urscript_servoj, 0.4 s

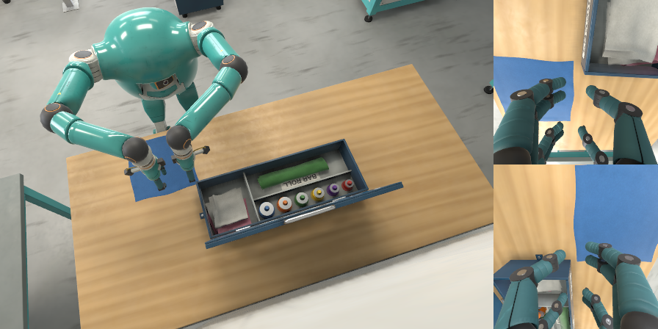R joints 138 47 -89 72 -68 90 52, 593 -60 142, 2 5 -100, -100 -3 -3, 29, tips 0 -24 146, 12 22 147, -12 22 147. L joints 141 44 -93 69 -64 88 54, 597 42 144, 4 -5 -100, 100 2 3, 30, tips 0 24 145, 12 -23 146, -12 -23 147. Torso joints 343. Base. Camera 1056 133 1180, -38 10 -92, 29 96 -2
servoj([2.4079, 0.8179, -1.5459, 1.2490, -1.1807, 1.5749, 0.9078]) # right
rq_move(196) # right
set_thumb([0.000, -0.024, 0.146]) # right
set_index([0.012, 0.022, 0.147]) # right
set_middle([-0.012, 0.022, 0.147]) # right
servoj([2.4615, 0.7647, -1.6303, 1.2031, -1.1237, 1.5278, 0.9448]) # left
rq_move(194) # left
set_thumb([0.000, 0.024, 0.145]) # left
set_index([0.012, -0.023, 0.146]) # left
set_middle([-0.012, -0.023, 0.147]) # left
set_torso([0.343])
set_base([0.000, 0.000, 0.0000])

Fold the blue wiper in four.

servoj([2.4122, 0.9776, -1.5157, 1.6006, -1.1542, 1.5863, 0.9542]) # right
rq_move(182) # right
set_thumb([0.000, -0.028, 0.146]) # right
set_index([0.012, 0.026, 0.147]) # right
set_middle([-0.012, 0.026, 0.147]) # right
servoj([2.4684, 0.7205, -1.6511, 1.1579, -1.0924, 1.5676, 1.0922]) # left
rq_move(182) # left
set_thumb([0.000, 0.027, 0.145]) # left
set_index([0.012, -0.026, 0.146]) # left
set_middle([-0.012, -0.026, 0.147]) # left
